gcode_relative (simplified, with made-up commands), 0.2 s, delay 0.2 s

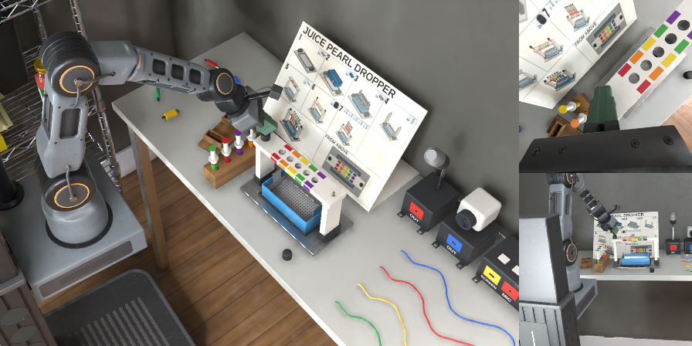R 527 -107 206, 56 -32 -76, -50 -86 -1, 0. Base. Camera -122 -1059 1471, 34 52 -78, 84 -55 0

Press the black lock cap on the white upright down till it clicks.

G91 G1 X0.6 Y0.7 Z4.9 A0.0 B-0.4 C0.1 S0.0
